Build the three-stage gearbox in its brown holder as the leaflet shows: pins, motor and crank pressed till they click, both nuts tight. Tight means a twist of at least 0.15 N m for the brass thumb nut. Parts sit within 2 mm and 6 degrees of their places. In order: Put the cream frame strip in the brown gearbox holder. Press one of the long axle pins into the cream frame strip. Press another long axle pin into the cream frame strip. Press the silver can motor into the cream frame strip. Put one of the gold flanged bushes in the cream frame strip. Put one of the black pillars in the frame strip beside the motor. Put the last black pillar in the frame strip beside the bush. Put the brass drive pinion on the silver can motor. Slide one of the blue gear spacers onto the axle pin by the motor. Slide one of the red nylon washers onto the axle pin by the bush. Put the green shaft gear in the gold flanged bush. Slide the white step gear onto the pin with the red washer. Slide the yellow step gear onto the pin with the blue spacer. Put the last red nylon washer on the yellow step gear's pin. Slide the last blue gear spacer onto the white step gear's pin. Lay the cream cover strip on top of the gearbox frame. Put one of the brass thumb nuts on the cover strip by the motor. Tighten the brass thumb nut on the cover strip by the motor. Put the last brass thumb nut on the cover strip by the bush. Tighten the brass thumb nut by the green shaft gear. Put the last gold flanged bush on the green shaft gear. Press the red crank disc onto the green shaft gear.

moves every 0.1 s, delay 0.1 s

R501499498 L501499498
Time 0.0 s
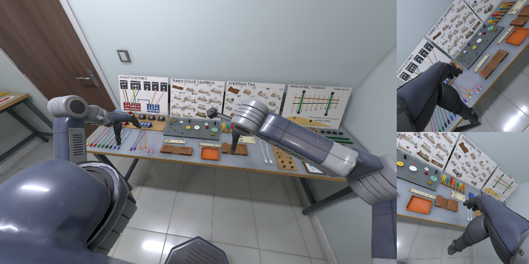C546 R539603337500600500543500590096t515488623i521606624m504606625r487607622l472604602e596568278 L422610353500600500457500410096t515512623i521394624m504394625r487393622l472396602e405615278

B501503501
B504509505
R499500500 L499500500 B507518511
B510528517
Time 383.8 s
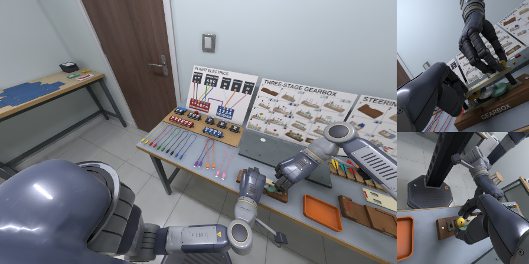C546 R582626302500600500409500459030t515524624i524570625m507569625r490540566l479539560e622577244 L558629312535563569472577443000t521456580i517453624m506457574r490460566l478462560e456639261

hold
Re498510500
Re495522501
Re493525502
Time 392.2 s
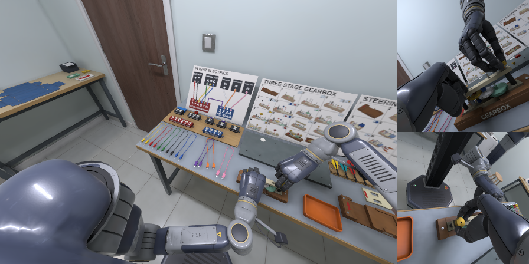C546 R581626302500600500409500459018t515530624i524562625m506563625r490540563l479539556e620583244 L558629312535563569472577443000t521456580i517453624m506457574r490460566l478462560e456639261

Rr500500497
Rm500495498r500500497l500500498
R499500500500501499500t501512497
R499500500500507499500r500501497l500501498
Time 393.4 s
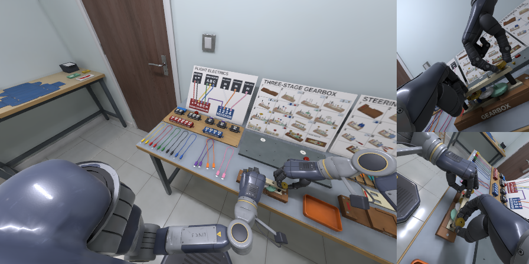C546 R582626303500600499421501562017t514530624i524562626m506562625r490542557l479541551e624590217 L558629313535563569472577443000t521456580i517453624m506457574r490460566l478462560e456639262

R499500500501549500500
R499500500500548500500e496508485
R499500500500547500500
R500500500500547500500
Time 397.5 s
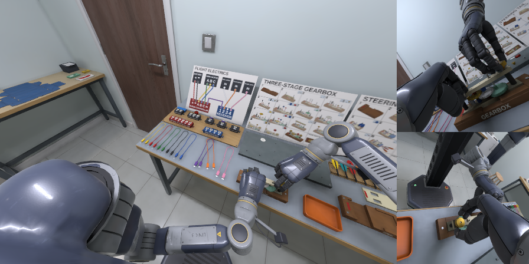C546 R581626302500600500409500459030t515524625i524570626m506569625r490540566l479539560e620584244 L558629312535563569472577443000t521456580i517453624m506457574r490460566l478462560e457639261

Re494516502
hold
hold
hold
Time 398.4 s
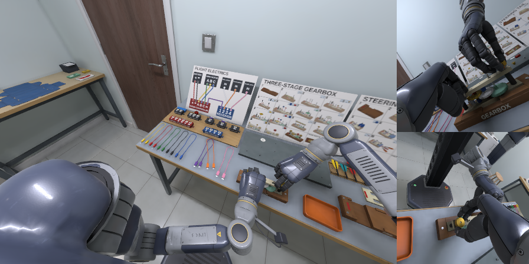C546 R581626302500600500409500459021t515528625i524563626m506564625r490540566l479539560e619588244 L558629312535563569472577443000t521456580i517453624m506457574r490460566l478462560e456639261

Ri500499499m500495500
Rt500503500i499497499m500500499
R500500500t501508499i499496499m500499499r500500499l500500499
Rt501510498i499494499m500498498r500500497l500500497
hold
Rm500496498r500500497
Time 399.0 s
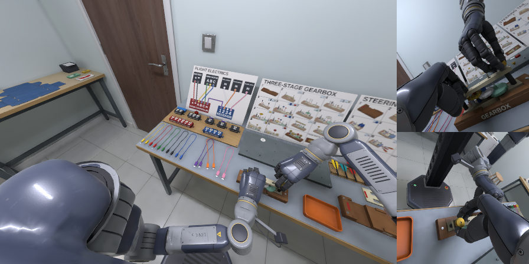C546 R581626302500600500409500459018t515529624i524562626m507562625r490540564l479539558e619588244 L558629312535563569472577443000t521456580i517453624m506457574r490460566l478462560e457639261

Ri499494498r500500497l501501498
Rl501501498
Rm499496499r500500497l501501498
Rt501509498r500500497l500500498
R499499500500504500500l500500498
R499499500500511500500r500501497l500500498e506494490
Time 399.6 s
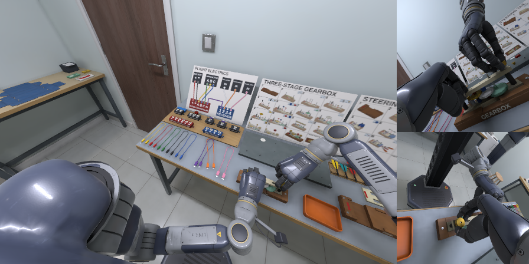C546 R581626302500600500409500459018t515529624i524561626m506562625r490540559l479540554e619588244 L558629312535563569472577443000t521456580i517453624m506457574r490460566l478462560e457639261

R499500500500519500500t501510498l500501498e509493482
R499500500500528500500i499494499
R499500500500537500500t501511497i499493498r499501499l500501499
R499500500500545500500m500496498l500501499
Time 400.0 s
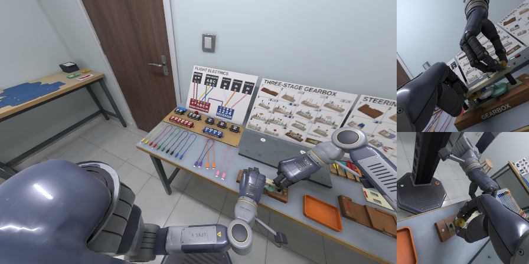C546 R581626302500600500400500493017t514529624i524561626m506561625r490541557l479541552e622589233 L558629312535563569472577443000t521456580i517453624m506457574r490460566l478462560e457639261

R500500500500549500500t502511497r500501499
R500500500500551500500r500502499
R500500500500551500500
R500500500500551500500
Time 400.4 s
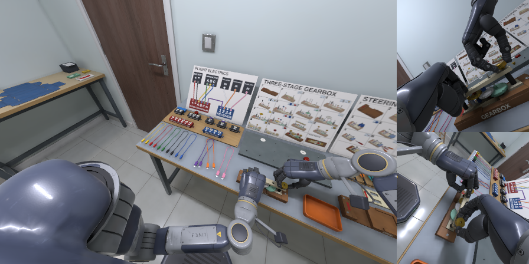C546 R582626303500600500421501562017t514529624i525561626m506562625r490543556l478542551e621596216 L558629313535563569472577443000t521456580i517453624m506457574r490460566l478462560e457639262

R499500499500551500500
R499500499500550500500
R499500500500549500500
R500500500500550499500
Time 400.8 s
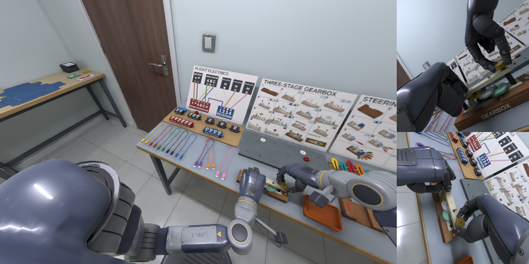C546 R582626302500600500484500599017t514530624i525561626m506562625r490543556l478542551e619599212 L558629313535563569472577443000t521456580i517453624m506457574r490460566l478462560e457639262

R499500500500549499500e498506533
R499499500500544500500e500498539
R500499499499536500500t504511498i498493498
R499500499499527499500
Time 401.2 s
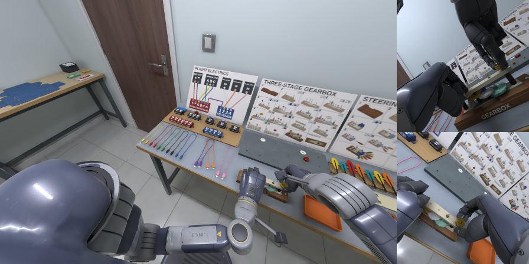C546 R582626302499600501550500587017t514529624i525561626m506562625r490543556l478542551e618601225 L558629313535563569472577443000t521456580i517453624m506457574r490460566l478462560e457639262

R499500499499519499500
Re499498512
hold
hold
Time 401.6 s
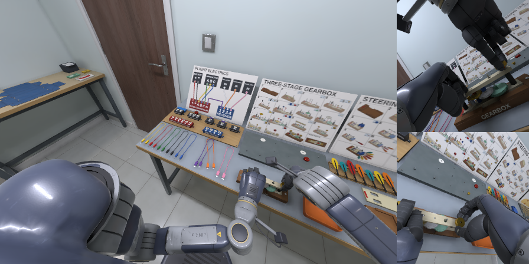C546 R582626302500600500568500573017t515530625i524562626m506562625r490543556l478542551e617601231 L558629312535563569472577443000t521456580i517453624m506457574r490460566l478462560e457639261

R499500500500493500500t502509497m500496499
R499500500500484500500t501504499i499497499m500498499
R499500500500474500500t500499500i500501500m500501500
R499500500499466500500t499498500i500502500m500503500e508491465
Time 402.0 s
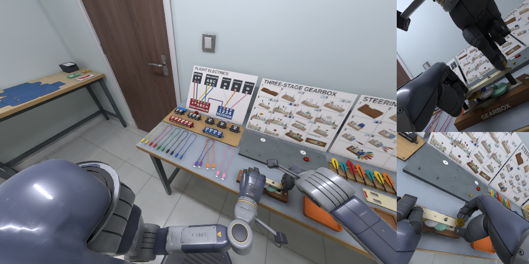C546 R582626302500600500555500583018t516529624i524562626m506561625r490543556l478542551e619600224 L558629313535563569472577443000t521456580i517453624m506457574r490460566l478462560e457639262

R499500500500458500500t499497500i500503500m500504500
R499500500500452500500t499496500i500504500m500504500
R499499500500450500500t500496500i500506499m500506500r500498503l500498502e509477475
R499499500501451501500t500498500m500504501r500497504l500499503e514459487
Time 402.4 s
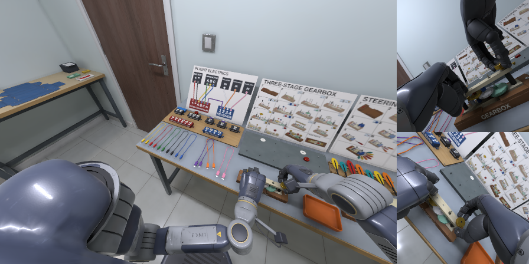C546 R582626302501600499493501600026t515525625i524566626m506566625r490543556l478542551e622593211 L558629313535563569472577443000t521456580i517453624m506457574r490460566l478462560e457639262

R500499500501453501500i500502500r500498507l501498506e511467500
R500499501501455501500l500500504
R498499501500454501500r500499504l500499502
R499499500500451500500r500500502l500500502
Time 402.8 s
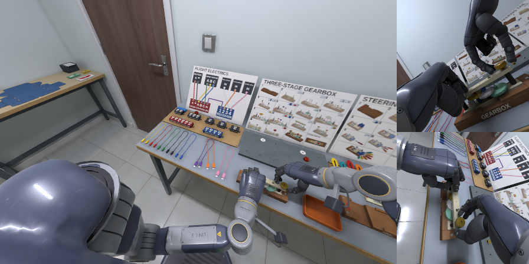C546 R582626302500600500431500572031t515524625i524569626m506569626r490541563l478540557e625586215 L558629313535563569472577443000t521456580i517453624m506457574r490460566l478462560e456639262

R499499500500449500500r500500502e500495540
R498500500500449500500r500500502
R498500500500453500500l500500501
R499499500500459500500r500500501e493491540
